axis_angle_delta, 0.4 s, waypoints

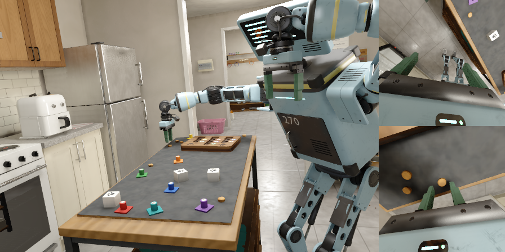R 488 -690 894, 0 0 -100, 72 69 -1, 38. L 421 264 1188, 0 0 -100, 0 -100 0, 110. Base. Camera 980 917 1275, -36 -91 -18, -92 38 -10

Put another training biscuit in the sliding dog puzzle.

right position: 0.0 0.0 -2.8; rotation: 0.61 0.16 0.78 0.2
base: 0.0 0.0 0.0
